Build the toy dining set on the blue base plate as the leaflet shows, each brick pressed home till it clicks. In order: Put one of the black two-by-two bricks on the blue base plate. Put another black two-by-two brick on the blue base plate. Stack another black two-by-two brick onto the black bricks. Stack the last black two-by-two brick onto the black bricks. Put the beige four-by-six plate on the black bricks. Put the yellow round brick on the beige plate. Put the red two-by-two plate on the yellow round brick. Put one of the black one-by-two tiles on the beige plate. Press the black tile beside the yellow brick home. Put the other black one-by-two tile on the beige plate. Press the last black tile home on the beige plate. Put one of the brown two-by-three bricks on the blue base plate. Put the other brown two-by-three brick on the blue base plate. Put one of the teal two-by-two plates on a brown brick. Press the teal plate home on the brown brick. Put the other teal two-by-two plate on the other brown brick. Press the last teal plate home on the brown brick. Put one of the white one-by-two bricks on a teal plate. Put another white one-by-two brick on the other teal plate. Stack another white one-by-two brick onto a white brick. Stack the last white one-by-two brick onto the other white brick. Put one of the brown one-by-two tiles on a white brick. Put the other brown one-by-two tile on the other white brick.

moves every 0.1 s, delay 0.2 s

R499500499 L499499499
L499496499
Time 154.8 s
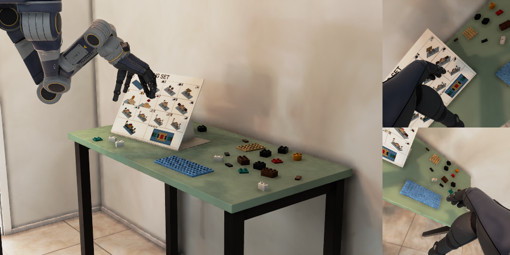C514 R452588721500600500588500547096t515488623i521606624m504606625r487607622l472604602e385577750 L451597800500600500412500453096t515512623i521394624m504394625r487393622l472396602e369596793

L499490500
R499499500 L499483500
L499477499
L498476499
L498479499
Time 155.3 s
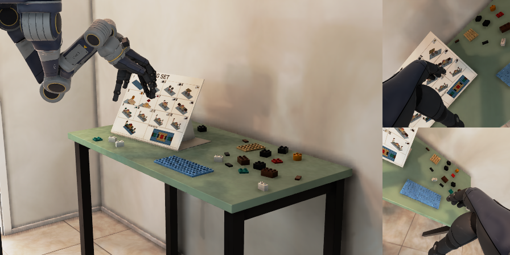C514 R452588721500600500588500547096t515488623i521606624m504606625r487607622l472604602e385577750 L451591800500600500412500453096t515512623i521394624m504394625r487393622l472396602e371594794

L498486499
hold
hold
hold
hold
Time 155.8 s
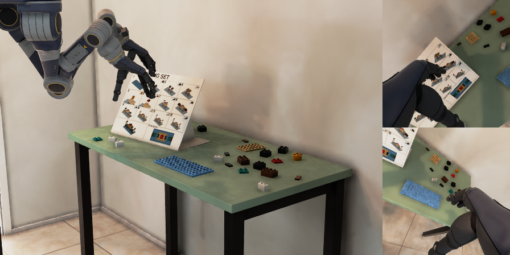C514 R452588721500600500588500547096t515488623i521606624m504606625r487607622l472604602e385577750 L450584800500600500412500453096t515512623i521394624m504394625r487393622l472396602e377591794

L499499499
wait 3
B502501499
B508503497
L499500500 B517506494
B525508491
B532511488
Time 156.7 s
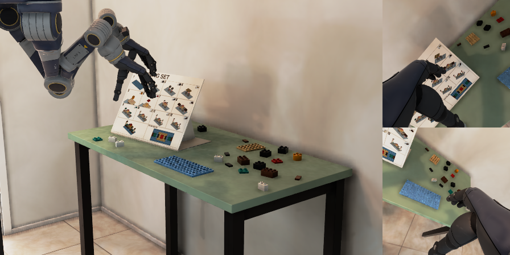C514 R453588721500600500588500547096t515488623i521606624m504606625r487607622l472604602e386577751 L452583800500600500412500453096t515512623i521394624m504394625r487393622l472396602e378591795

B538513485
B544515483
B549516482
B552517480
B554517479
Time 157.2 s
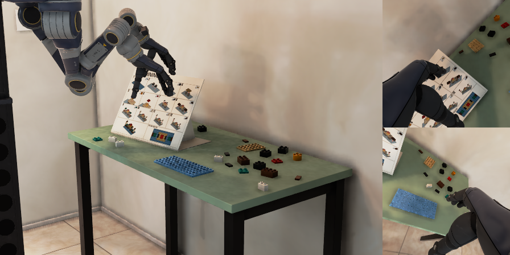C514 R468588732500600500591500542096t515488623i521606624m504606625r487607622l472604602e401577764 L471584811500600500409500458096t515512623i521394624m504394625r487393622l472396602e395591808

B556518479
B556518479
B555518479
B552517480
B548516482
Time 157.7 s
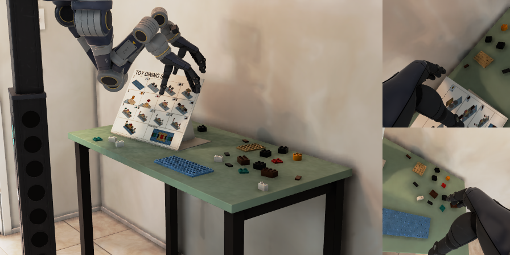C514 R491588745500600500594500534096t515488623i521606624m504606625r487607622l472604602e426577782 L501584823500600500406500466096t515512623i521394624m504394625r487393622l472396602e424591826

B543515483
L498499498500500499500 B538513485
B532511488
B525508491
L498498499 B517506494
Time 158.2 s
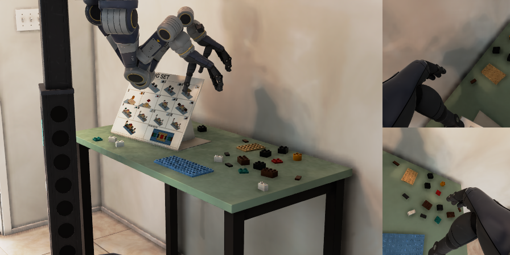C514 R509588754500600500596500528096t515488623i521606624m504606625r487607622l472604602e449577796 L525584832500600500404500472096t515512623i521394624m504394625r487393622l472396602e449591840

B508503497
hold
hold
hold
hold
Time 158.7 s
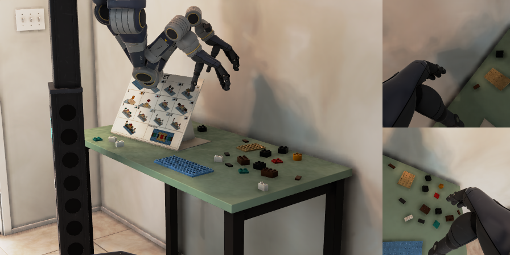C514 R514588756500600500596500527096t515488623i521606624m504606625r487607622l472604602e456577800 L530583834500600500404500474096t515512623i521394624m504394625r487393622l472396602e457591844

hold
hold
hold
hold
hold
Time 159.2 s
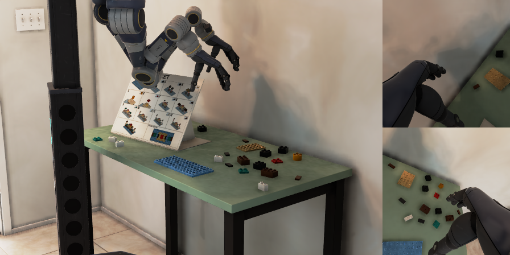C514 R514588756500600500596500527096t515488623i521606624m504606625r487607622l472604602e456577800 L531584834500600500404500474096t515512623i521394624m504394625r487393622l472396602e457591844

hold
hold
Ri501500500r500492501l500499501
Ri502500500m501500500r500462496l502480507
Rm502500500r502437471l505448498
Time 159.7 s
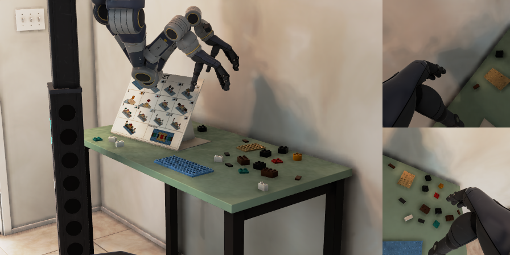C514 R514588756500600500596500527096t515488623i521606624m504606625r487606622l472604602e456577800 L530584833500600500404500474096t515512623i521394624m504394625r487393622l472396602e457591844

Rm502500500r502447450l507438471
Ri501500500r502475452l505460452
Rr501496473l502487464
Rl500500483
hold
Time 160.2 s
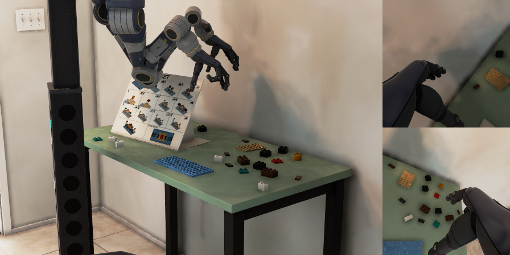C514 R514588756500600500596500527096t515488623i523605624m506606625r489540571l479538569e456577800 L530584833500600500404500474096t515512623i521394624m504394625r487393622l472396602e457591844

R503499502500499500500t500508501i500489501m500492500r500500499l500501497
R510497505500496500500t500512501i500485501m500488500
R520497511500493500500t500512501i500487500m500488500
R532501518500489500500t500512500i500489500m500488500
R540506522500486500500t500513500i500488500m500488500e519494500
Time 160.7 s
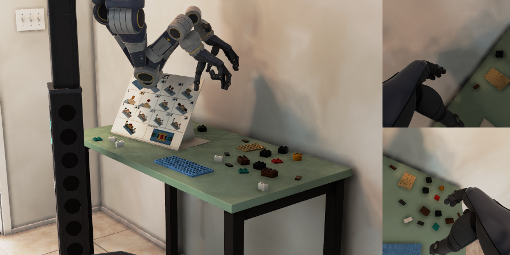C514 R517587758500600500595500531083t515497624i524592626m506597625r490540566l478539560e458576799 L530583833500600500404500474096t515512623i521394624m504394625r487393622l472396602e457591844

R543510523500486499500t500513500i500488500m500488500l501500500e520493499
R543515524501485499500t500512500i500495500m500488500e519496497
R541520523501485499500t500504500i500496500m500495500e518498494
R539525521500487499500t500502500m500495500e516500493
R537530520500488499500t500499500i500499500m500499500e515501492
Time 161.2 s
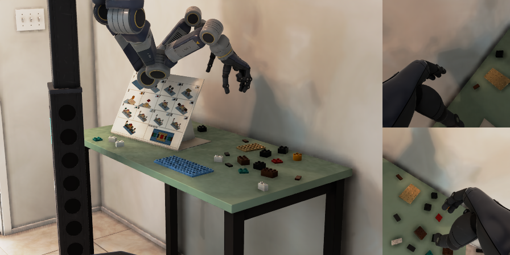C514 R540593770499600500584501555048t515515624i524578625m506579625r490540566l479539560e469574798 L530584834500600500404500474096t515512623i521394624m504394625r487393622l472396602e457591844

R534536519501488499500t500509499i500495500m500494499r500500498l500500499e515503490
R530540517501489498500t500502500i500499500m500499500r500500499e513504488
R525543514500491498500t500509499i500495499m500495499e511506488
R521546511500493499500t500498500i500502500m500502500r500500501e510507487
R516549509500495499500i500502500l500500501e509507486
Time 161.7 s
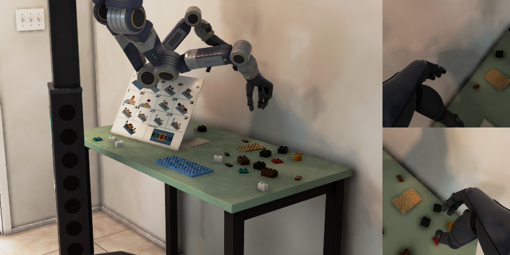C514 R561615781499600500568501574038t515520624i524574625m506574625r490540565l479539559e479575792 L530584833500600500404500474096t515512623i521394624m504394625r487393622l472396602e457591844

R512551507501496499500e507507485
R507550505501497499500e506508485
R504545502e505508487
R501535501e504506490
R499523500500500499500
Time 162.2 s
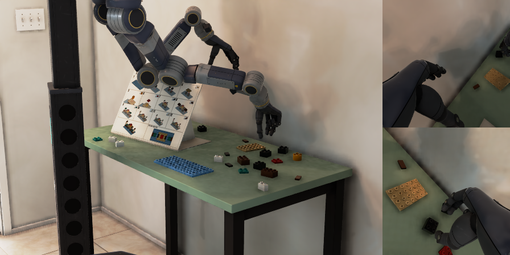C514 R568640785499600500562500578042t515519624i524576625m506576625r490540566l478539560e482578785 L530584833500600500404500474096t515512623i521394624m504394625r487393622l472396602e457591844

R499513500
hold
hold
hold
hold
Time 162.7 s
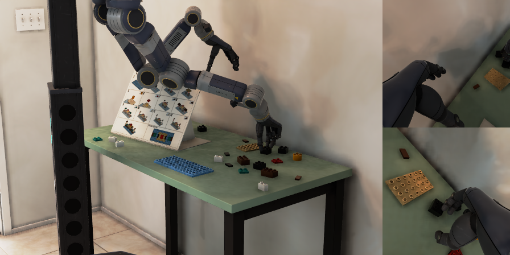C514 R568649785500600500562500578042t515519624i524576625m506576625r490540566l478539560e483580782 L530584833500600500404500474096t515512623i521394624m504394625r487393622l472396602e457591844

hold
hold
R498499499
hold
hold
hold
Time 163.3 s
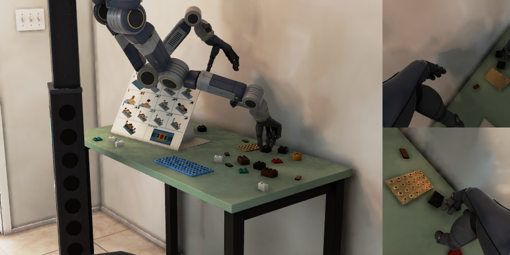C514 R568649785500600500562500578042t515519624i524576625m506576625r490540566l478539560e483580782 L530584833500600500404500474096t515512623i521394624m504394625r487393622l472396602e457591844

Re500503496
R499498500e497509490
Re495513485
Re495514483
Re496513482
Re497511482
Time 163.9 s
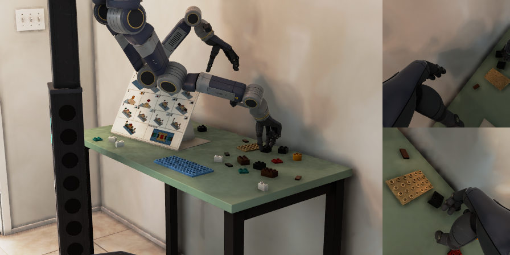C514 R568649785500600500562500578042t515519624i524576625m506576625r490540566l478539560e480586777 L530584833500600500404500474096t515512623i521394624m504394625r487393622l472396602e457591844

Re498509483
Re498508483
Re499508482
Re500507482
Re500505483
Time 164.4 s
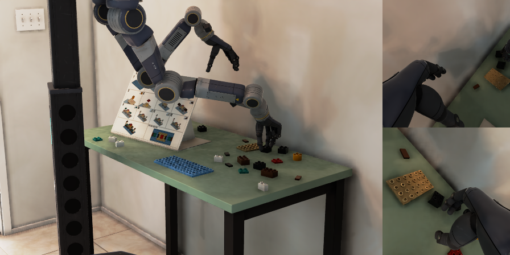C514 R568649785500600500562500578042t515519624i524576625m506576625r490540566l478539560e478590769 L530584833500600500404500474096t515512623i521394624m504394625r487393622l472396602e457591844

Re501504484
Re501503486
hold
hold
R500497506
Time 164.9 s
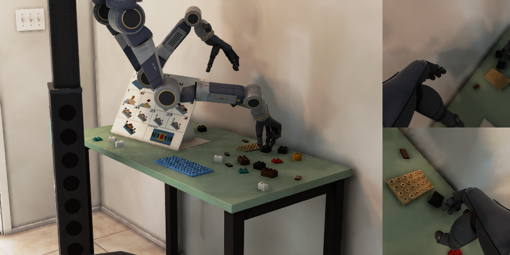C514 R568649785500600500562500578042t515519624i524576625m506576625r490540566l478539560e477593760 L530584833500600500404500474096t515512623i521394624m504394625r487393622l472396602e457591844

R501495512
R503495519
R504497525500499500500
R504499526
R504500523
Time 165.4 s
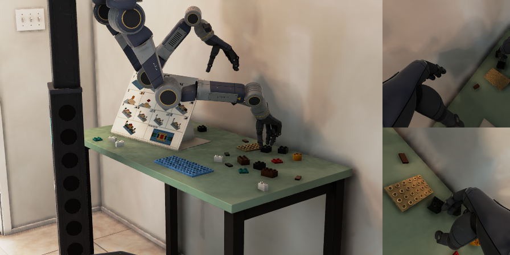C514 R569648789500600500562500578042t515519624i524576625m506576625r490540566l478539560e479593761 L530584833500600500404500474096t515512623i521394624m504394625r487393622l472396602e457591844

R502502515
R500503508
R499502503
hold
hold
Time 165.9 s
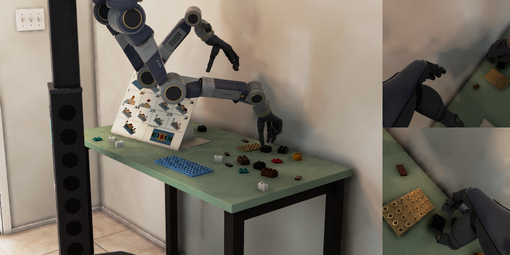C514 R571649800500600500561500579042t515519624i524576625m506576625r490540566l478539560e482590764 L530584834500600500404500474096t515512623i521394624m504394625r487393622l472396602e457591844

R499503499
R498507499499500499500
R498509499
R499509499500499500500t500502500i500497500m500497500
R499507499t500508499r500500499l500500499
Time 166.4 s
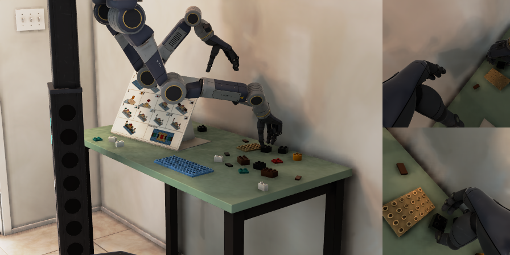C514 R571651800500600499561500579042t515519624i524576625m506576625r490540566l478539560e482590764 L530584833500600500404500474096t515512623i521394624m504394625r487393622l472396602e457591844

R499503500t500502500i500498500r500501500
R499501500t501509499i500496499m500496499r500500499
Rt500497501i500500501m500500501r500500501l501500500
Ri500501501m500501501
Rt500496501i500497501m500497501
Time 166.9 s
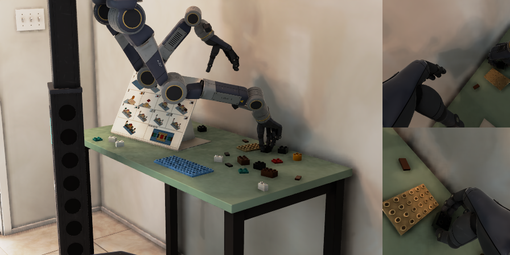C514 R571654800500600500561500579034t515524624i524572625m506572625r490540566l478539559e483590764 L530584833500600500404500474096t515512623i521394624m504394625r487393622l472396602e457591844

Rt500499500i500493499m500495500
Ri500492500m500494500
Ri500493500m500494500
Ri500494500m500494500
Ri500499499m500494499
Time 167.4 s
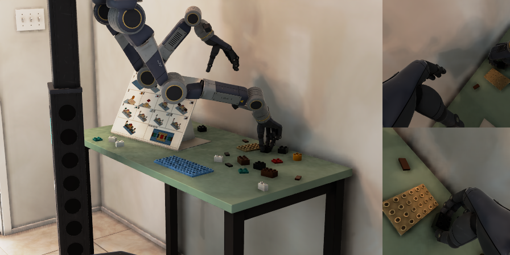C514 R571654799500600500561500579031t515521624i524567626m506568626r490540567l479539559e483590764 L530584833500600500404500474096t515512623i521394624m504394625r487393622l472396602e457591844

Rt501509498i499495498m500497498r500500499
Rt502524494i498490496m500493496r500500497l500500498
Rt503535489i498484495m500487494
Rt503536488i498482494m499485493r500500497l500500497
Ri497481494m499484493r500500497
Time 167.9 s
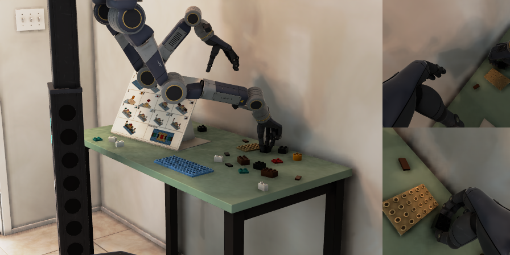C514 R571654799500600500561500579027t515521624i523563625m506564625r490540565l479539559e483590764 L530584833500600500404500474096t515512623i521394624m504394625r487393622l472396602e457591844

Rt504535487i496481493r500500497l501501498
Rr500500497l501501498
Rr500500497l501501498
hold
R499498500r500501497l500500498
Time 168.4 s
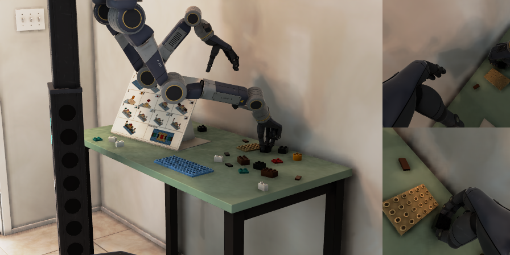C514 R571654800500600500561500579025t515523624i523563626m506564625r490540561l479540555e483590764 L530584833500600500404500474096t515512623i521394624m504394625r487393622l472396602e457591844

R499492500
R496485499500499500500
R484483493500494500500r499501499l500501499
R471486487500488500500
R463490484500484500500
